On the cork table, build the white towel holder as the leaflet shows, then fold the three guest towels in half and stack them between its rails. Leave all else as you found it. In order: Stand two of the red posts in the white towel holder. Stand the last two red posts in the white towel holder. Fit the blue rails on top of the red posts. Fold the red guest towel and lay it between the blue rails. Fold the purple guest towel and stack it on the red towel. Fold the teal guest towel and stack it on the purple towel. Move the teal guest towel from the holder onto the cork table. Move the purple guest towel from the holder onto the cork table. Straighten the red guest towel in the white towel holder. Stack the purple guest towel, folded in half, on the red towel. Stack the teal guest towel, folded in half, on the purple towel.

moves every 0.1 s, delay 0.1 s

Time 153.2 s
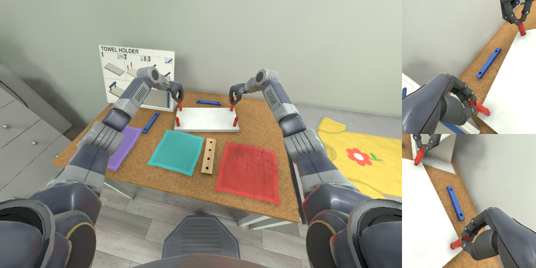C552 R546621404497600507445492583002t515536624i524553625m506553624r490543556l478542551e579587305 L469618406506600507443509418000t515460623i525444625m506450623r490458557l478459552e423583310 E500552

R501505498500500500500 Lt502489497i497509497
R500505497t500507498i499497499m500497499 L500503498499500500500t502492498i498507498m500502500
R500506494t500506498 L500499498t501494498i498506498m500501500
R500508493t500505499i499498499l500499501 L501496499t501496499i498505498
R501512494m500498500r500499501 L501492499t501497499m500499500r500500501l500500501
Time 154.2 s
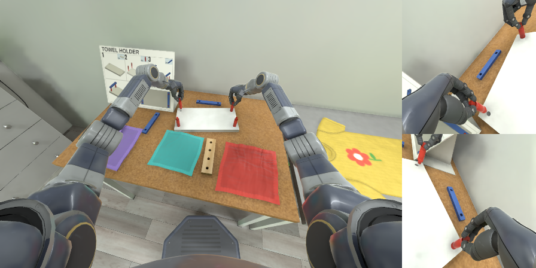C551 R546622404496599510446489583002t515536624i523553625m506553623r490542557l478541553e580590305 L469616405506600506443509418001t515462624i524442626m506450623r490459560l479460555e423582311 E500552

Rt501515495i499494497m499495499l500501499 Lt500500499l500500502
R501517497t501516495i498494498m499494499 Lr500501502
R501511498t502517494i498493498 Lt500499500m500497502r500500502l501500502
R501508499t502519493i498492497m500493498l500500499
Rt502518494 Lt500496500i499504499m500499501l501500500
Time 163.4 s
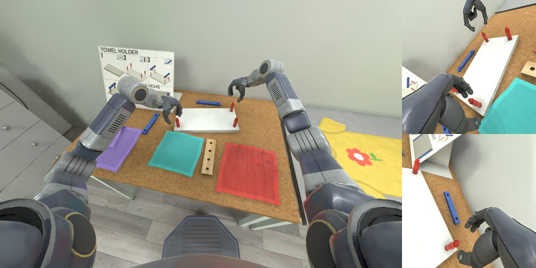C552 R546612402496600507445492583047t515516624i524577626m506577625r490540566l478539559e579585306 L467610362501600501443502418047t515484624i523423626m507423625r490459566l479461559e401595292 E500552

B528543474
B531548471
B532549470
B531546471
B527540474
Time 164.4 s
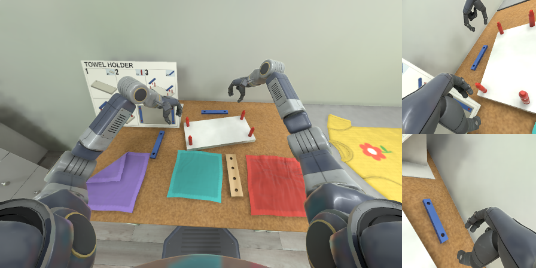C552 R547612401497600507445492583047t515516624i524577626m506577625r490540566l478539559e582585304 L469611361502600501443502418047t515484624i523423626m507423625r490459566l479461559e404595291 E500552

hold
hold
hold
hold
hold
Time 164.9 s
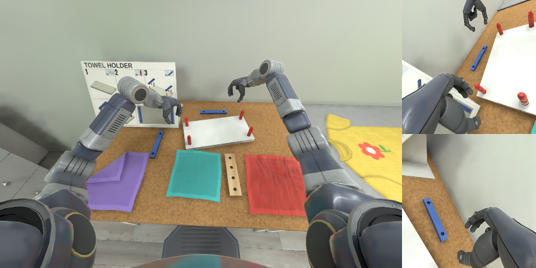C552 R546612402497600507445492583047t515516624i524577626m506577625r490540566l478539559e581585305 L468610362502600501443502418047t515484624i523423626m507423625r490459566l479461559e403595291 E500552

hold
hold
R494500499500504500500t500497500i500503500m500503500 L497500497500503500500t500503500i500496500m500497500
R486501500499508500500 L494500496500508500500
R478501500498512500500 L490501493500512500500m500497500
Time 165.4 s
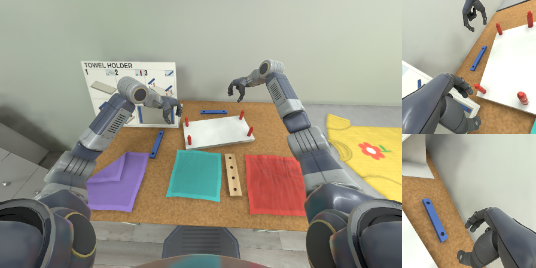C552 R545612402497600507448492585048t515515624i524578626m506578626r490540566l478539559e580585305 L467610361502600501442502419048t515485624i523422626m507422625r490459566l479461559e402595291 E500552

R473501500498516499500 L488501491500515500500
R469502500498518499500 L487502490500518500500
R468502501497518500500 L486502490500518500500
R469502501497519500500 L486502490500518501500
R471504500498518499500 L486502491500519501500
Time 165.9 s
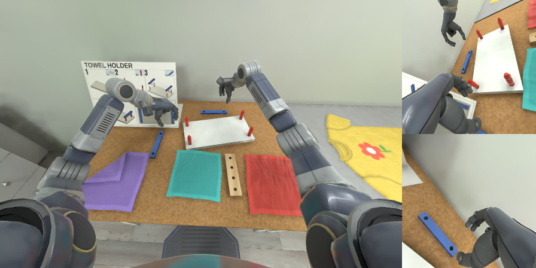C552 R531613403499600503474497596052t515513624i524580626m506580626r490540566l478539559e572585309 L461612357502600501421502439053t515487624i524419626m507419625r490459566l479461559e399596287 E500552

R477508500498514499500 L486502491500519500500
R485513500499510500500 L486502490500518500500e495495499
R492520499500506500500 L487501490500518501500
R497527498 L487501490500518501500
R500527499e498507497 L487502490500518501500
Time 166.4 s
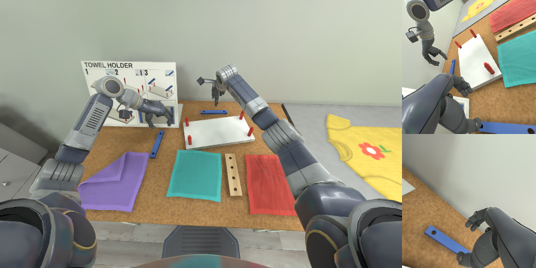C552 R520620403501600500497500600052t515513624i524580626m506580626r490540566l478539559e563584311 L453613353501600500405501470053t515487624i524419626m507419625r490459566l479461559e397595286 E500552

R501522499 L487502491500518500500
R501512499 L488502491500519500500
L490504492500518501500
L491508493500514501500
L492513494499509501500
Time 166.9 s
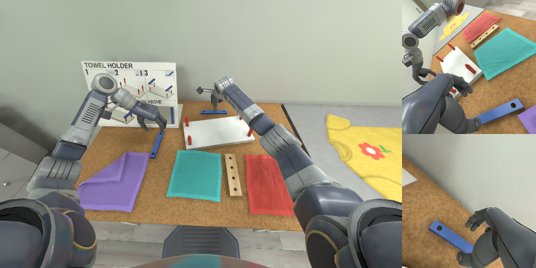C552 R520630404501600500497500600052t515513624i524580626m506580626r490540566l478539559e562587310 L446615348501600501400501504053t515487624i524419626m507419625r490459566l479461559e396593287 E500552

L495521495
L499526497500501500500
L500525499e502509495
L500521499e501505497
L501512499
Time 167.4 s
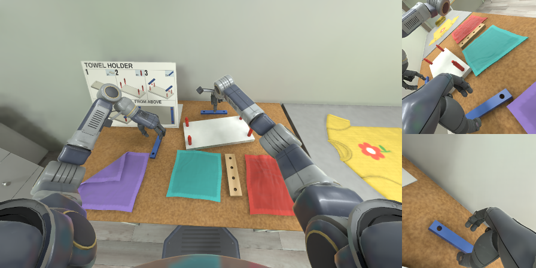C552 R520629404501600500497500600052t515513624i524580626m506580626r490540566l478539559e562587310 L444626347500600500401500513053t515487624i524419626m507419625r490459566l479461559e397597284 E500552

hold
hold
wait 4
L502499499
hold
L501499499
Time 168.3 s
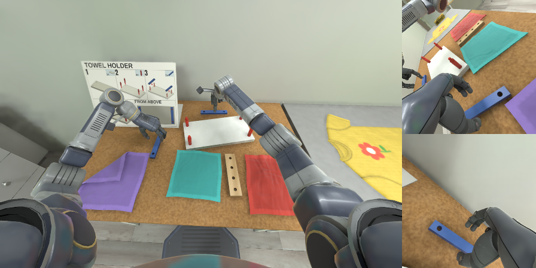C552 R520629404501600500497500600052t515513624i524580626m506580626r490540566l478539559e562587310 L444629347500600500401500513053t515487624i524419626m507419625r490459566l479461559e397598283 E500552

hold
R501501499t500505500i500496500m500495500 L500500499t500495500i500504500m500504500
R501506499t500513500i500488500m500488500 L501505499t500487500i500512500m500512500
R501511500500501500500i500488500m500488500 L501511498i500512500m500512500
R501515500500502500500t500511500i500487500m500487500 L501516498t500489500i500513500m500512500
R501517499t500509500i500494500m500494500 L500517498t500490500i500506500m500510500
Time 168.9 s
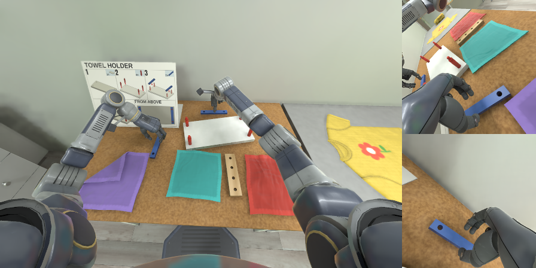C552 R520632404500600500498500600032t515523624i524570626m506570626r490540566l478539559e561588310 L444632347500600500401500513033t515477624i524429626m507429625r490459566l479461559e397599283 E500552

R501516499t500508500i500493499m500494499 L500515498i500506500m500505500
R501512499t500503500 L501512499t500497500i500505500m500504500
R500507498t500499500i500498500m500499500 L500507499t500498499i500503499m500502499
Rt500506498i499496499m500497499r500500499l501501499 Lt501493498i499504499m500504499r500500498l500500499
R501506499t501508498i499496499r500501498l501501498 Lt501490497l500500498
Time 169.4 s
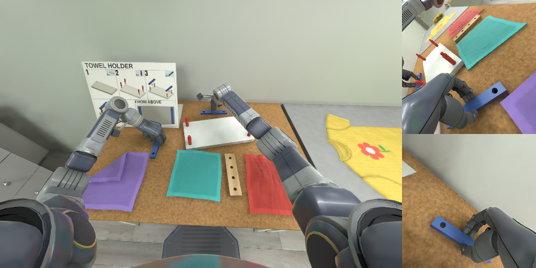C552 R520638405500600501499499600019t515529625i524563626m506563625r490540566l478539559e560590310 L444638347500600500401500513021t515472625i524436626m507436626r490459566l479461559e399602282 E500552

Rt501511497m500495498r500500497 L500501500t501489497m499505498r500500497
Rt501512497i499495499r500500497l500500498 Lt501489497i499505498m499506498r500500497l500500498
Lt501488497i499506498l500499498
Rt501514496i499493498m500494498r500501498l500500498 Lt501487496m500507497r499499498
R501499498 L501499499t501486496i500507498m500508497r499499498l500499498
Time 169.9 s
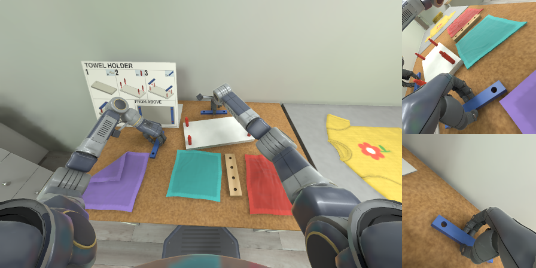C552 R520639404501600500499500600020t515529624i524563626m506563625r490540562l479540557e560591309 L444639347500600500401500513020t515471624i523436626m506436625r491459562l479460556e399602282 E500552

R501491498t502516496i499492498m500493498r500501498 L501491499t501485496
R501481499 L500481499t501483495i499508498m499509497
R500468499t502518495i499491497m499491497r500501498l500501499 L500469499
R501460498 L502460499t502481494i498509497m499510496r500499499l501500499e493482510
R505453495t502520494i498490497m499490496l500501498 L508454501
